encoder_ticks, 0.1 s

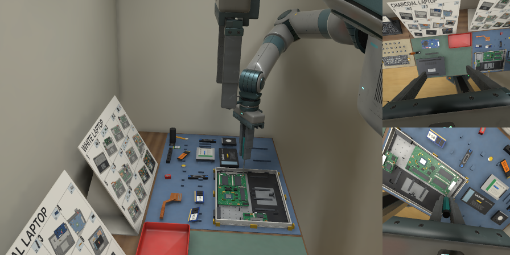R joints 58 76 -96 132 58 -69 -141, 353 -390 97, 0 0 -100, 39 -92 0, 19. L joints 117 43 -91 117 -64 96 -105, 486 193 513, 0 0 -100, 0 -100 0, 128. Torso joints 874. Base. Camera 550 908 736, -1 -92 -39, -100 -1 3
2712,2915,955,3549,2708,1263,448,19,3384,2538,1010,3379,1318,3144,856,128,874,0,0,2048

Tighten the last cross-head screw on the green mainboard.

2713,2915,951,3547,2707,1266,411,0,3384,2538,1010,3379,1318,3144,856,128,874,0,0,2048
